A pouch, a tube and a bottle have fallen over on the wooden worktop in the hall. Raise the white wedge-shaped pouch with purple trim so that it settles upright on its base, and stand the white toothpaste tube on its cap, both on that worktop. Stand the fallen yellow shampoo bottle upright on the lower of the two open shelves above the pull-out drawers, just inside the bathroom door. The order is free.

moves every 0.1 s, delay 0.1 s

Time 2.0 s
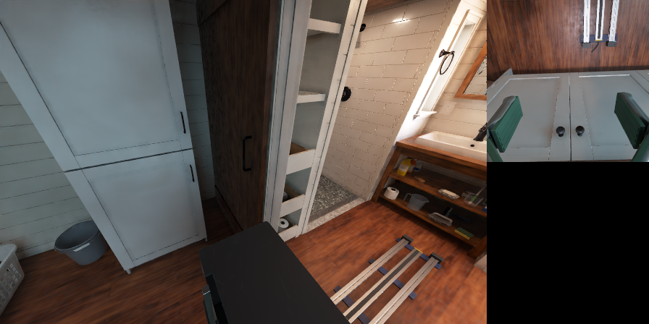C529 R289608235500600500544500410096e312562237 E384529

E591507
E617509
E639511
E655512
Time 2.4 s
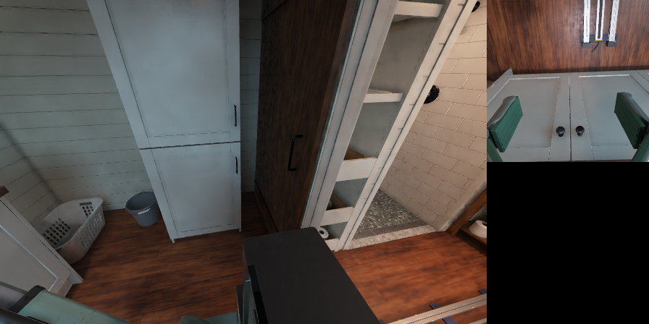C530 R304608303500600500513500401096e326561298 E403530

E665513
E669513
E667513
E658512
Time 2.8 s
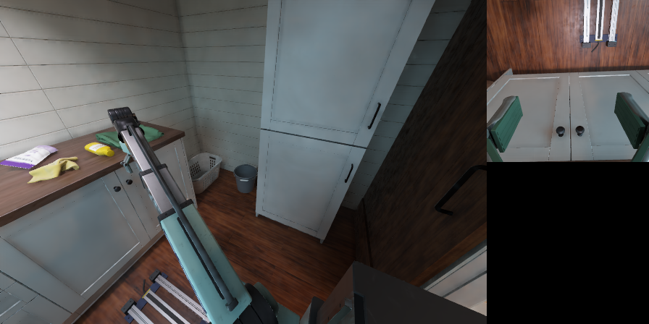C534 R418606421500600500438500421096e430560401 E448534

E643511
E623509
E598508
E569505
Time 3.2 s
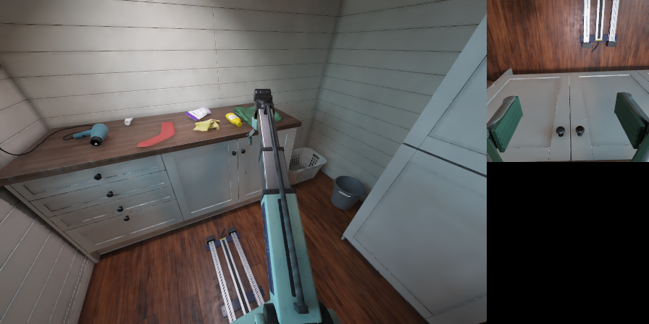C536 R534605435500600500406500466096e534559412 E480536

hold
hold
hold
hold
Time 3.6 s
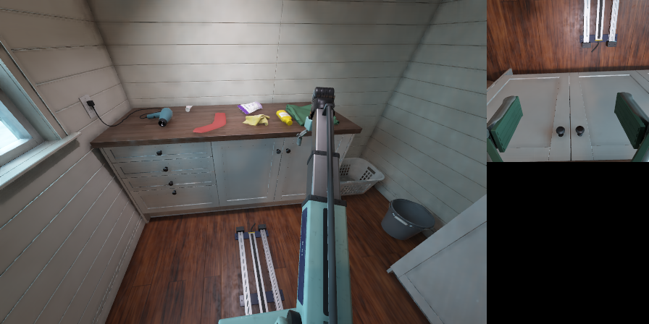C537 R582604422500600500401500489096e577558400 E494537

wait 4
R500497500
R500493500e500493500
R500487500e500487500
R500481500e500481500
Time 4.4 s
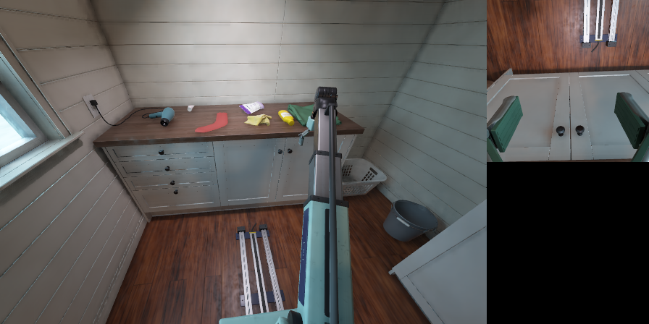C537 R583604421500600500401500489096e578558399 E494537

R500476500e500476500
R500471500e500471500
R500468500e500468500
R500469500e500469500
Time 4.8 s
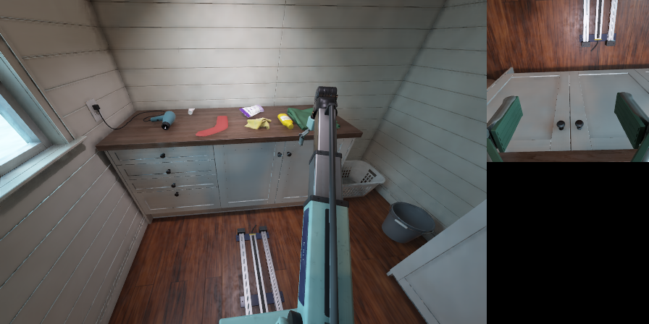C537 R583603421500600500401500489096e578556399 E494537

R500472500e500472500
R500474500e500474500
R500475500e500475500
R500474500e500474500
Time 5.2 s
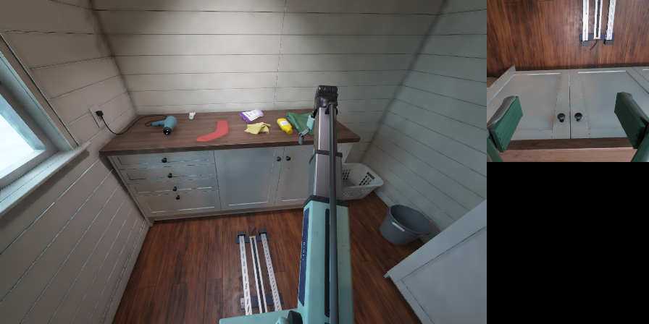C537 R583603421500600500401500489096e578556399 E494537

R500474500e500474500
R500475500e500474500
R500473500e500473500
R500472500e500472500
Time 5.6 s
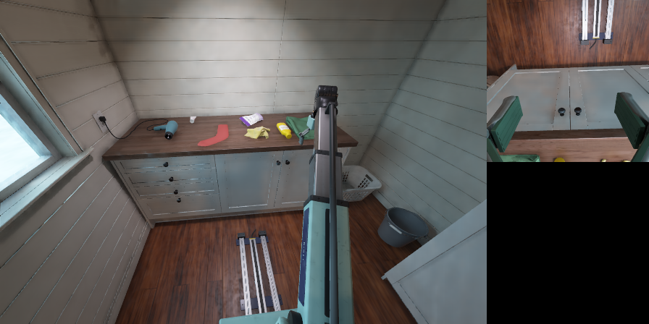C537 R583603421500600500401500489096e578557399 E494537

R500472500e500472500
R500473500e500473500
R500475500e500474500
R500474500e500474500
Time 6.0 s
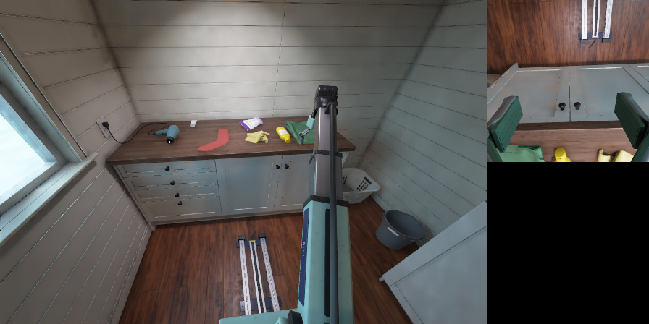C537 R583603421500600500401500489096e578557399 E494537

R500474500e500474500
R500472500e500472500
R500473500e500473500
R500474500e500474500
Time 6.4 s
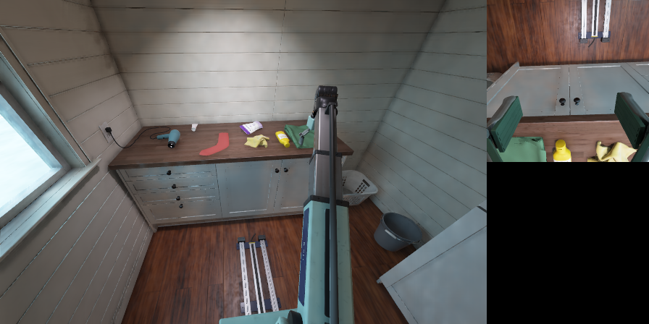C537 R583603421500600500401500489096e578557399 E494537

R500476500e500476500
R500478500e500478500
R500483500e500482500
R500489500
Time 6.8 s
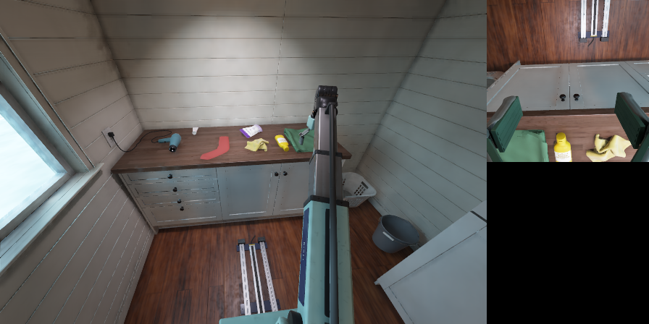C537 R583603421500600500401500489096e578556399 E494537

hold
R500498500
hold
hold
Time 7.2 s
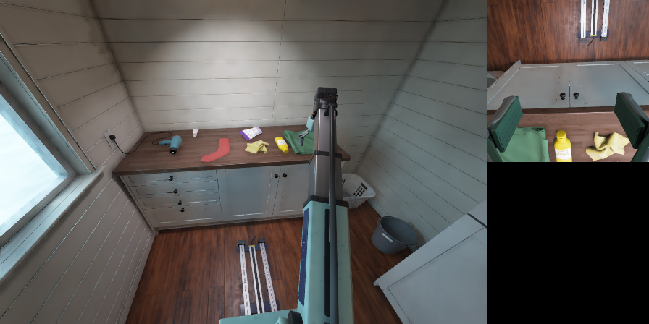C537 R583604421500600500401500489096e578558399 E494537

hold
hold
B502500500
B507500500
B515500500
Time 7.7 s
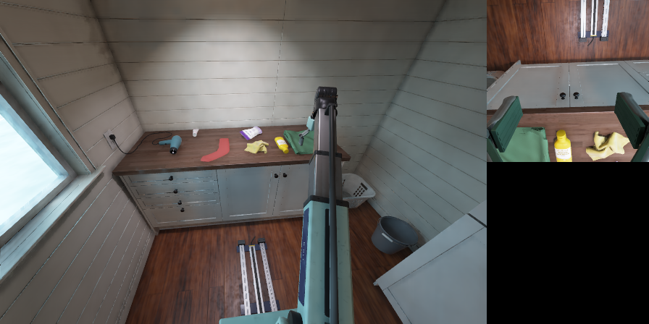C537 R583604421500600500401500489096e578558399 E494537

B523500500
B531500500
B537500500
B543500500
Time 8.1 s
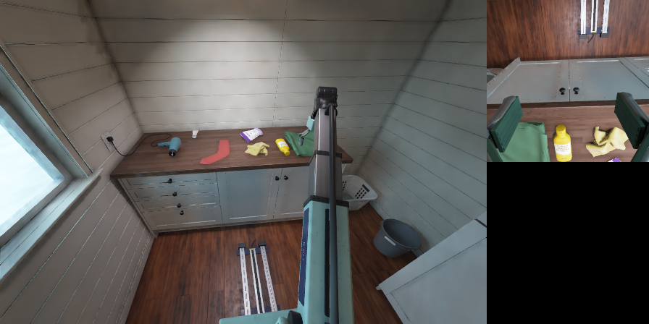C537 R583604421500600500401500489096e577558402 E494537

B549500500
B555500500
B559500500
B563500500
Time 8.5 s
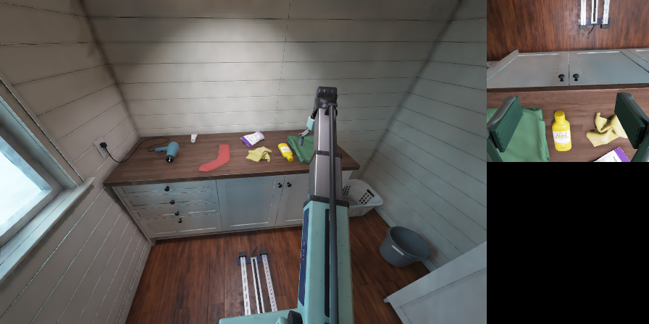C537 R583604421500600500401500489096e578558399 E494537

B566500501
B568500501
B570500500
B571500500
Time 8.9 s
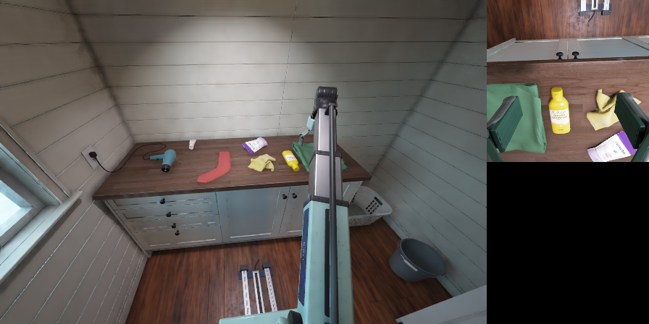C537 R583604421500600500401500489096e578558399 E494537

B571500500
B570500500
B569500500
B566500500
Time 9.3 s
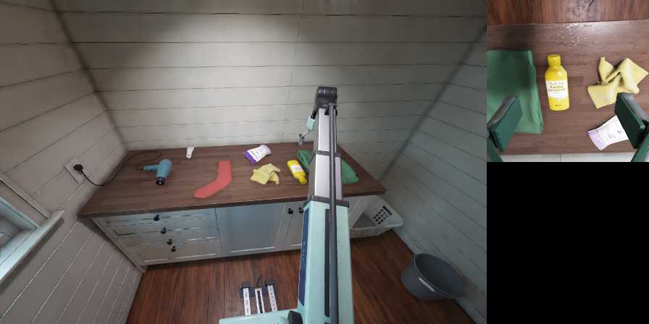C537 R583604421500600500401500489096e577558403 E494537

B563499500
B559499500
B555501500
B549501500
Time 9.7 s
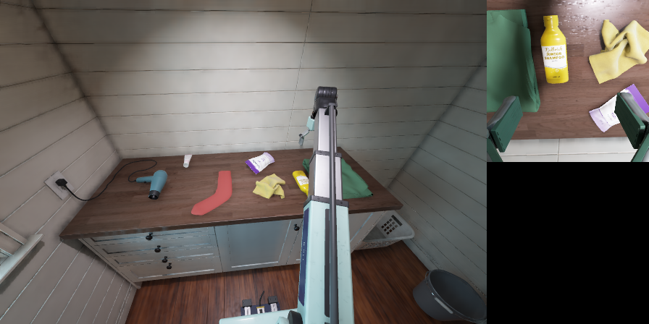C537 R583604421500600500401500489096e577558399 E494537

B543499500
B537499500
B530500500
B523500501
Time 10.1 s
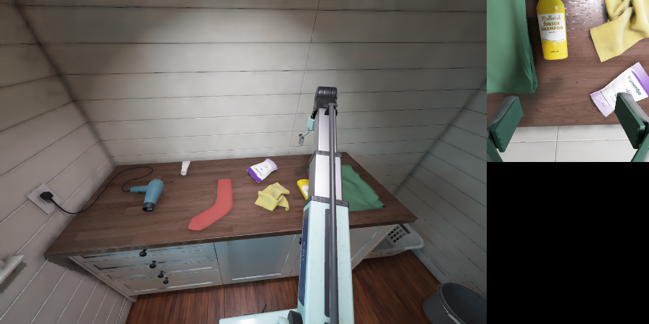C537 R583604421500600500401500489096e577558399 E494537

B516500500
B509500500
hold
hold
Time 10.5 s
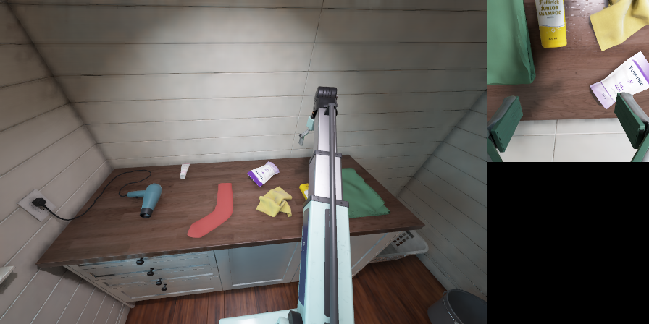C537 R583604421500600500401500489096e578558399 E494537

hold
hold
hold
hold
R494502501500501500500
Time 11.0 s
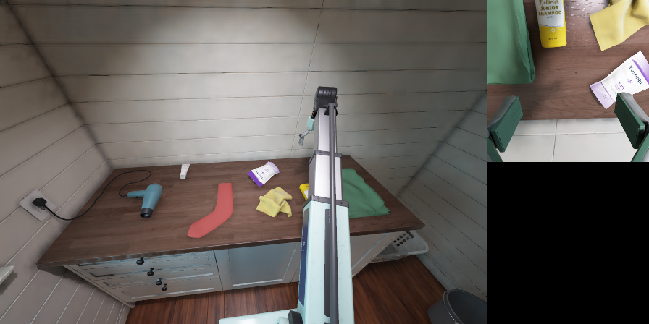C537 R583604421500600500401500489096e578558399 E494537

R487504503500503500460
R474508505500506500460
R463511508500509500460
R451515510500512500460
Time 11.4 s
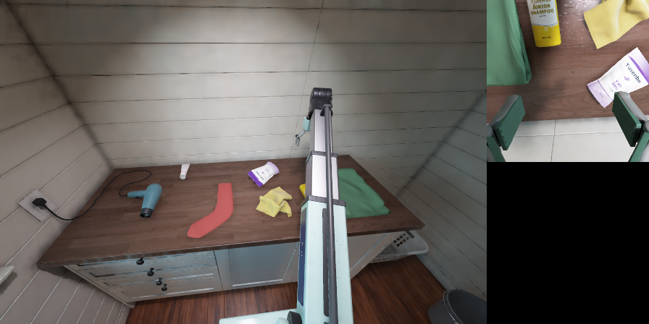C537 R576606423500600500400500496073e571560400 E494537

R443517511500514500460
R438519511500515500460
R437519512500515500460
R437519512500515501477
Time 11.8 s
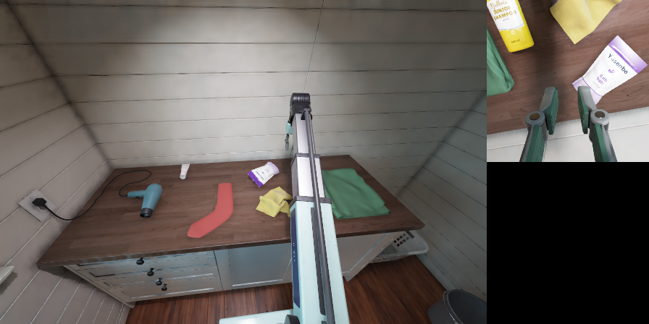C537 R557612426501600500401501511010e557564403 E494537

R436519512500515501500
R436519512500515501500
R436519512501515500500
R437519512500515500500
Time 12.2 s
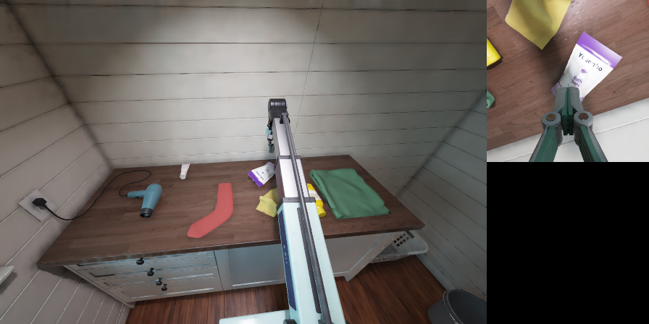C537 R535619431500600500405500530000e538570407 E494537

R437519512500515501500
R437520512500515501500
R436520512500515501500
R436519512501515500500
